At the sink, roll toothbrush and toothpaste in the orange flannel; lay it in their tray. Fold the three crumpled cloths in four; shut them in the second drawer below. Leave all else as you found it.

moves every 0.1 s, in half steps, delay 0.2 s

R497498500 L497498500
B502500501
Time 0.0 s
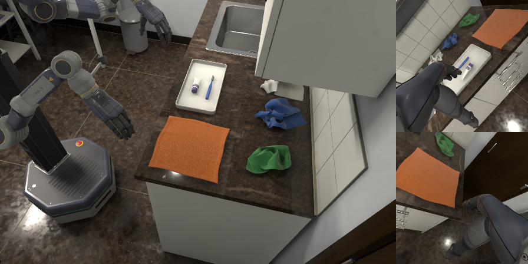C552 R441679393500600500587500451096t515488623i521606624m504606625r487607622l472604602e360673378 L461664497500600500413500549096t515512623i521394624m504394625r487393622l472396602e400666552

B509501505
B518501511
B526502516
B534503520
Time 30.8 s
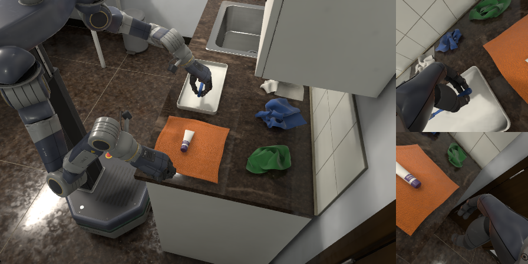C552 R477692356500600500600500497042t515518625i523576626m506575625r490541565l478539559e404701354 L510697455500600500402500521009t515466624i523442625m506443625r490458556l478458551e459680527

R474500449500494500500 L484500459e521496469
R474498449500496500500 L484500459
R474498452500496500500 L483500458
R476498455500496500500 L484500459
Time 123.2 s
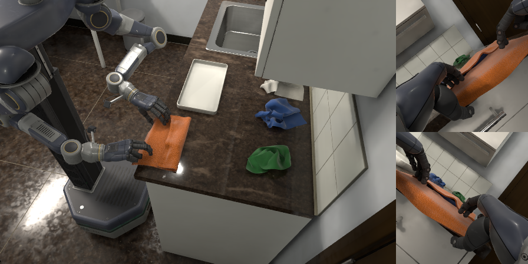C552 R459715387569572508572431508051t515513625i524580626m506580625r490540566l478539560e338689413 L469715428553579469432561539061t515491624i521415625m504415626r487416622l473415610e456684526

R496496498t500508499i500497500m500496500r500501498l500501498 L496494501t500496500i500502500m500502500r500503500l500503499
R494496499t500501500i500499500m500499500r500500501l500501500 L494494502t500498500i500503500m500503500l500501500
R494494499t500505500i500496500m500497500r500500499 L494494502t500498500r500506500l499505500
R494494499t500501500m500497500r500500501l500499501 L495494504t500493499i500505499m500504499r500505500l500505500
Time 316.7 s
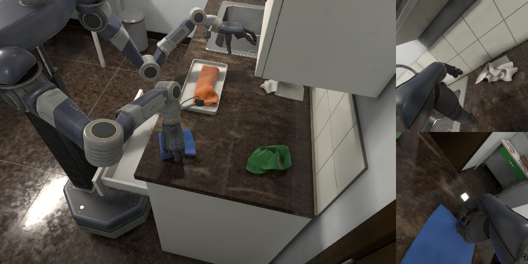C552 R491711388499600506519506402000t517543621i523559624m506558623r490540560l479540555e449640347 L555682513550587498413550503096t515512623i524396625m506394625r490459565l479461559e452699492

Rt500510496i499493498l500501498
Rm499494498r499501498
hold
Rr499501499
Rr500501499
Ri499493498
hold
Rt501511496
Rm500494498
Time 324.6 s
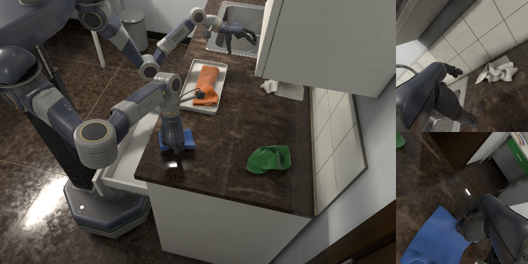C552 R491701391497598518519518404000t516542623i523558625m506556624r490543556l478542551e446636343 L555682513550587498413550503096t515512623i524396625m506394625r490459565l479461559e452698492

R494458509511494502500e492460496
R493454510512490503500
R493452510510490503500
R492456509510488503500
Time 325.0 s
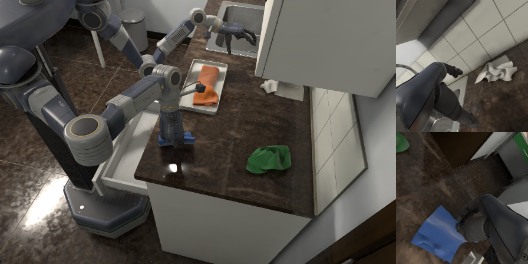C552 R490693393495597525521526406000t516542623i523558625m506556624r490543556l478542551e444629341 L555682513550587498413550503096t515512623i524396625m506394625r490459565l479461559e452699492

R492458509510486503500e487474490
R490462507510486503500e486460495
R489468508507486502500e489472496
R486474505504486502500e491486494
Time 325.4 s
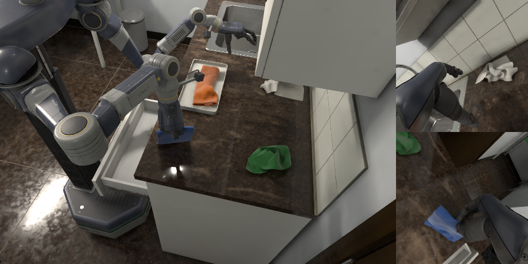C552 R489682395490594532529533410000t517542623i523558625m506556624r490543556l478542551e442624339 L555682513550587498413550503096t515512623i524396625m506394625r490459565l479461559e452698492

R485480504504484502500i499491497
R481484505504482502500
R476486505502478503500
R472488506502476503500
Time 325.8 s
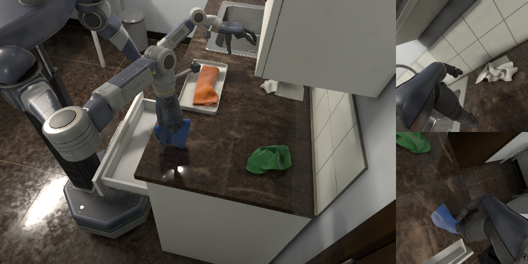C552 R486677397485593534538538416000t517542623i523558625m506556624r490543556l478542551e439620338 L555682513550587498413550503096t515512623i524396625m506394625r490459565l479461559e452698492

R469488506501474502500
R468488507501472502500
R465490507501472502500
R463492508503472500500e485500487
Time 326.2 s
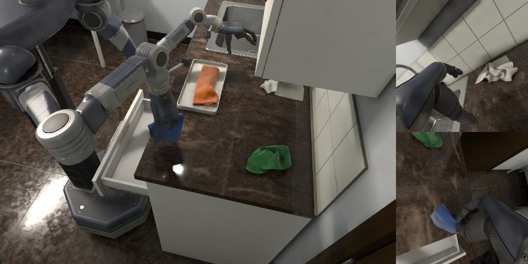C552 R480674398477592532552540424000t517542623i523558625m506556624r490543556l478542551e437620335 L555682513550587498413550503096t515512623i524396625m506394625r490459565l479461559e452698492

R466492508503472500500e486498488
R468492507501474502500e490502490
R470494507501476502500e491502492
R473496508503480500500
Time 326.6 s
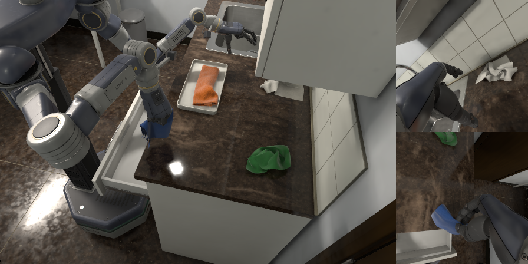C552 R473672399470591528567541438000t517542623i523558625m506556624r490543556l478542551e434619333 L555682513550587498413550503096t515512623i524396625m506394625r490459565l479461559e452698492

R479496506503484500500
R482498503501488502500
R488498501
R496498501500498500500
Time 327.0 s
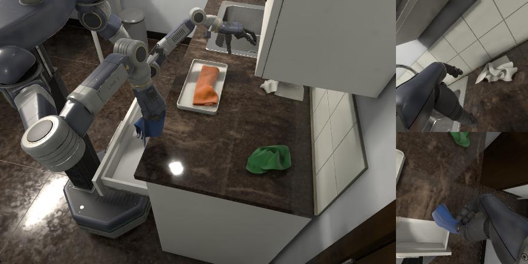C552 R467671401465591524575542450000t517542623i523558625m506556624r490543556l478542551e432620331 L555682513550587498413550503096t515512623i524396625m506394625r490459565l479461559e452698492

hold
hold
hold
hold
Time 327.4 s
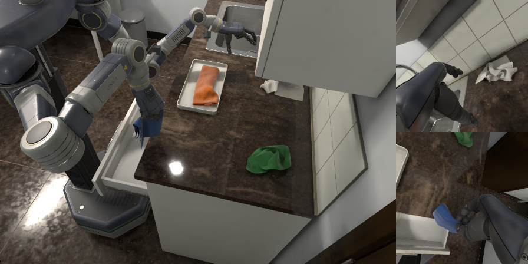C552 R466671401464591523577542452000t517542623i523558625m506556624r490543556l478542551e431620331 L555682513550587498413550503096t515512623i524396625m506394625r490459565l479461559e452698492

hold
hold
hold
hold
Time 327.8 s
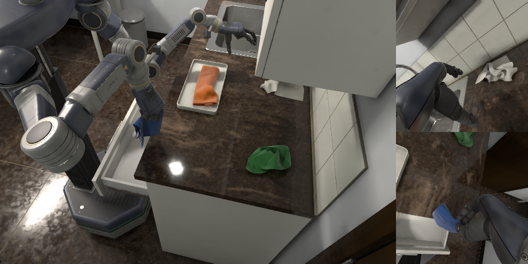C552 R466671401464591523577543452000t517542623i523558625m506556624r490543556l478542551e432620331 L555682513550587498413550503096t515512623i524396625m506394625r490459565l479461559e452698492

hold
hold
hold
hold
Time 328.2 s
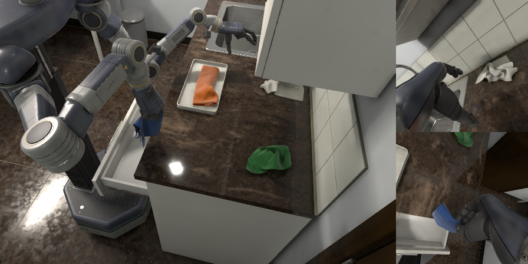C552 R466671401464591523577543452000t517542623i523558625m506556624r490543556l478542551e432620331 L555682513550587498413550503096t515512623i524396625m506394625r490459565l479461559e452698492

hold
hold
hold
hold
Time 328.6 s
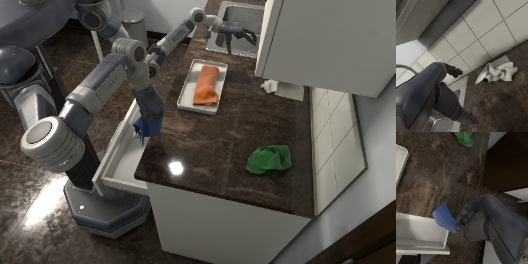C552 R466671401464591523577543452000t517542623i523558625m506556624r490543556l478542551e432620331 L555682513550587498413550503096t515512623i524396625m506394625r490459565l479461559e452698492

hold
hold
hold
hold
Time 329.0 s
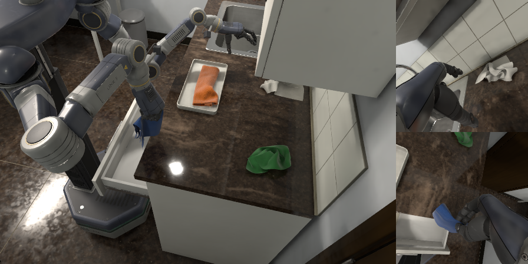C552 R466671401464591523577543452000t517542623i523558625m506556624r490543556l478542551e432620331 L555682513550587498413550503096t515512623i524396625m506394625r490459565l479461559e452698492

hold
hold
hold
hold
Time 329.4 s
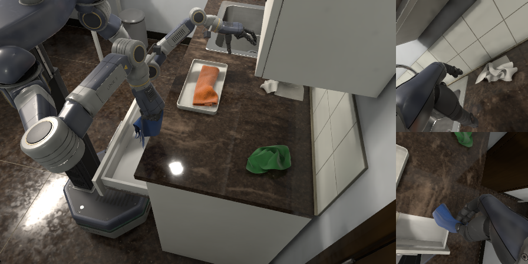C552 R466671401464591523577543452000t517542623i523558625m506556624r490543556l478542551e432620331 L555682513550587498413550503096t515512623i524396625m506394625r490459565l479461559e452698492

hold
hold
hold
hold
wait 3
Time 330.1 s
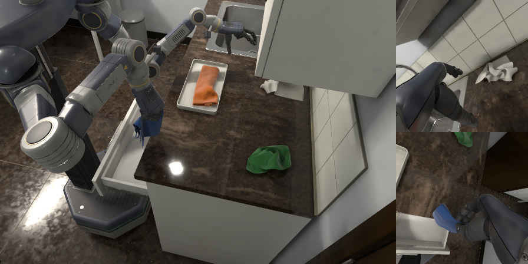C552 R466671401464591523577543452000t517542623i523558625m506556624r490543556l478542551e432620331 L555682513550587498413550503096t515512623i524396625m506394625r490459565l479461559e452698492

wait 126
R478500504500494500500
R454504510500488500500
R437508513500484500500
R427510516500480500500e491504492
R422512517500480500500e494502495
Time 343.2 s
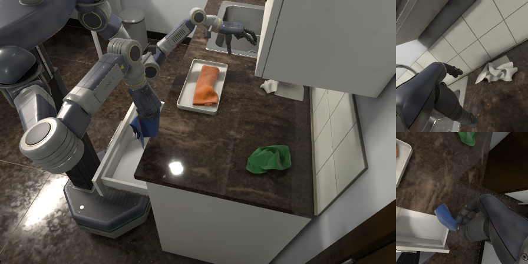C552 R462671402463591521579543456000t517542623i523558625m506556624r490543556l478542551e431621330 L556682513550587498413550503096t515512623i524396625m506394625r490459565l479461559e452698492

R422516517500480500500e498504497
R432518517500482500500e503504500
R444522512500486500500
R456530511501490502500
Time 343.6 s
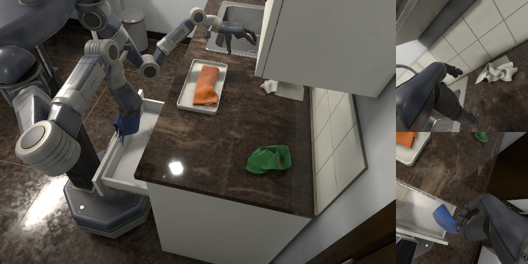C552 R445674405461591515585542468000t517542623i523558625m506556624r490543556l478542551e429621329 L555682513550587498413550503096t515512623i524396625m506394625r490459565l479461559e452698492

R463540508501492502500
R469554506500494500500
R472568506499494498500
R472578506
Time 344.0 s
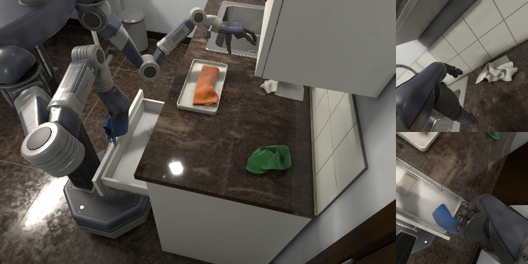C552 R435681408459591512587542475000t517542623i523558625m506556624r490543556l478542551e431624330 L555682513550587498413550503096t515512623i524396625m506394625r490459565l479461559e452698492

R474584505500496497500e521536514
R476586505500496497500e522540516
R478584504499496498500e521546517 Le503500500
R482578503499496498500e517548515 Le503498500
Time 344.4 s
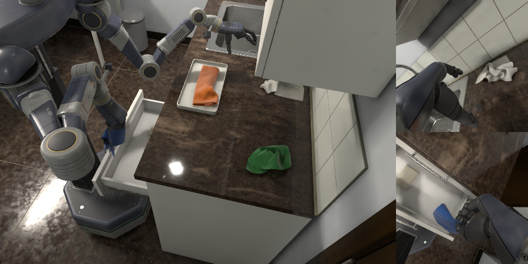C552 R429699409460591510588542478000t517542623i523558625m506556624r490543556l478542551e436631332 L555682513550587498413550503096t515512623i524396625m506394625r490459565l479461559e452698492

R487570503e511546514
R490558500e506536511
R493542500e503526508
R496522501
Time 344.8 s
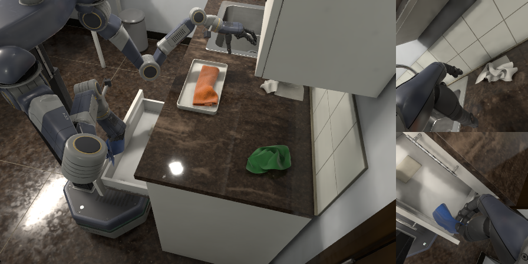C552 R425716410460591509589541481000t517542623i523558625m506556624r490543556l478542551e440642336 L555682513550587498413550503096t515512623i524396625m506394625r490459565l479461559e452698492

hold
hold
hold
hold
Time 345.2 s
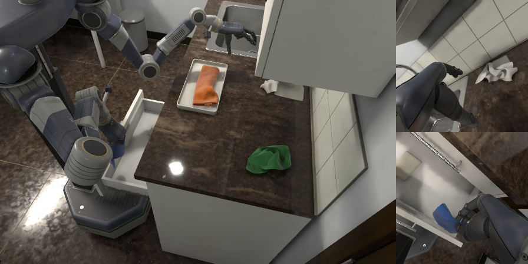C552 R425722410460591509589541481000t517542623i523558625m506556624r490543556l478542551e441646337 L555682513550587498413550503096t515512623i524396625m506394625r490459565l479461559e452698492

hold
R500498500
hold
R498500501
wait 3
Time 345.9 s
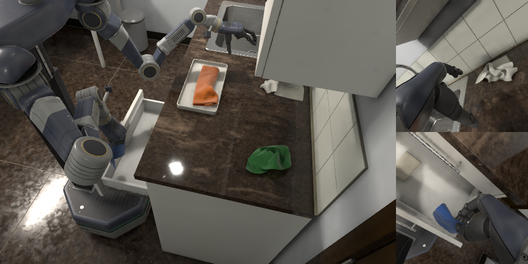C552 R425722410460591509589541481000t517542623i523558625m506556624r490543556l478542551e441646337 L555682513550587498413550503096t515512623i524396625m506394625r490459565l479461559e452698492

hold
hold
Re492510493
Re475538484
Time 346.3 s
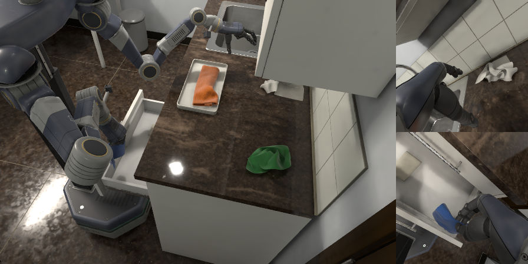C552 R425722410460591509589541481000t517542623i523558625m506556624r490543556l478542551e441646338 L555682513550587498413550503096t515512623i524396625m506394625r490459565l479461559e452698492

Re459562476
Re451570479
Re449572486
Re447570490
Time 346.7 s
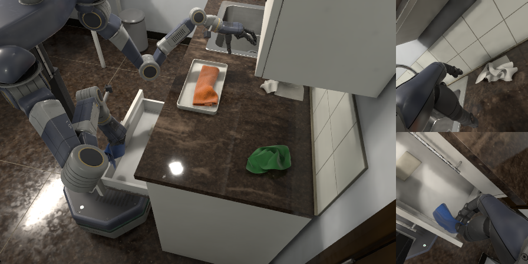C552 R425722410460591509589541481000t517542623i523558625m506556624r490543556l478542551e436654335 L555682513550587498413550503096t515512623i524396625m506394625r490459565l479461559e452698492

Re445568494
Re443566501
Re445562507
Re465540507
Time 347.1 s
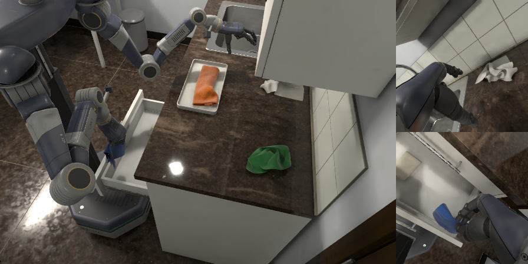C552 R425722410460591509589541481000t517542623i523558625m506556624r490543556l478542551e424669332 L555682513550587498413550503096t515512623i524396625m506394625r490459565l479461559e452698492

hold
hold
hold
hold
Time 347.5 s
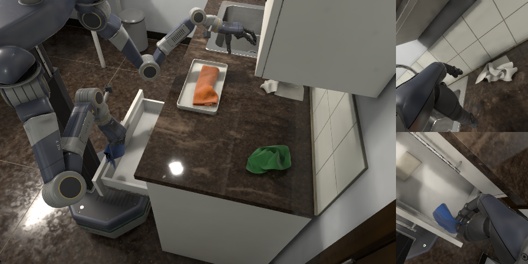C552 R425722410460591509589541481000t517542623i523558625m506556624r490543556l478542551e416678334 L555682513550587498413550503096t515512623i524396625m506394625r490459565l479461559e452698492

hold
hold
hold
hold
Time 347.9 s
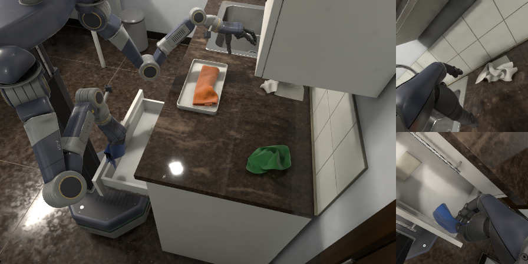C552 R425722410460591509589541481000t517542623i523558625m506556624r490543556l478542551e416678334 L555682513550587498413550503096t515512623i524396625m506394625r490459565l479461559e452698492

hold
hold
hold
hold
hold
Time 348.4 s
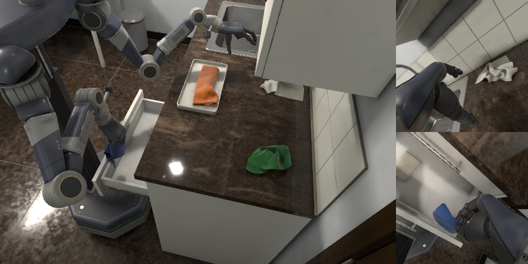C552 R425722410460591509589541481000t517542623i523558625m506556624r490543556l478542551e416678334 L555682513550587498413550503096t515512623i524396625m506394625r490459565l479461559e452698492

hold
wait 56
R501504514
R505512529
R506518541m499492497
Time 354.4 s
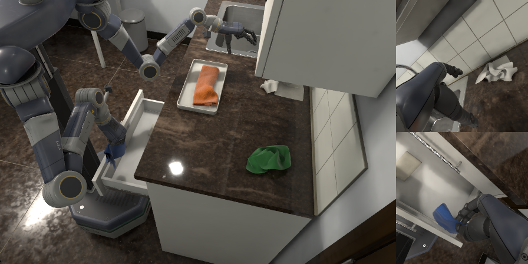C552 R425722410460591509589541481000t517542623i523558625m506556624r490543556l478542551e416678334 L555682513550587498413550503096t515512623i524396625m506394625r490459565l479461559e452698492

R506522548500500497500
R507526552t500515494
R508530557i499490497
R507532558
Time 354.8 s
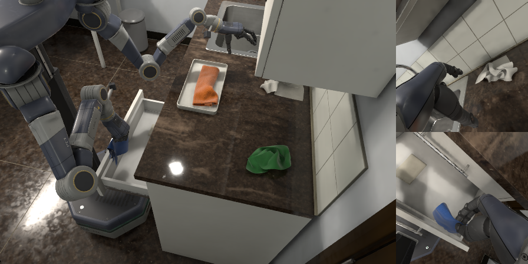C552 R427726418461592508589540481000t517542623i523558625m506555625r490543556l478542551e422684342 L555682513550587498413550503096t515512623i524396625m506394625r490459565l479461559e452698492

R508534557500500497500m500492496
R507536552e516518551
R506536548500500497500t500516493
R506536541499500496500
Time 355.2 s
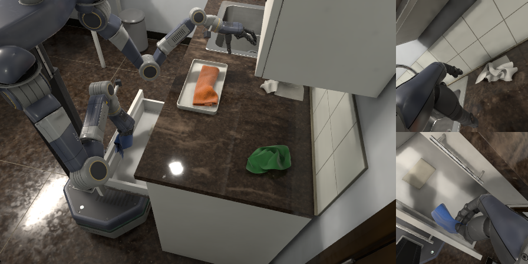C552 R428732429461592508590540481000t517542623i523557625m506555625r490543556l478542551e426691355 L555682513550587498413550503096t515512623i524396625m506394625r490459565l479461559e452698492

R503536533
R499536526502500496500
R499536518501500494500
R498538511
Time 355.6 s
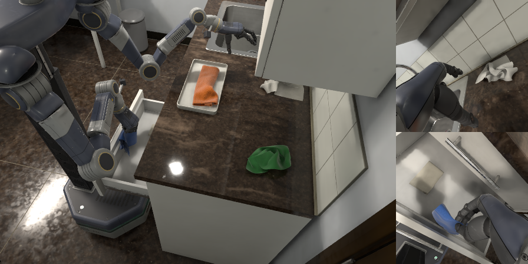C552 R430742440463593507590538480000t517542623i524557625m506555625r490543556l478542551e428695364 L555682513550587498413550503096t515512623i524396625m506394625r490459565l479461559e452698492

R499538508501500494500
R501536504500500493500e501500504
R506534498500500493500
R514532495500500493500
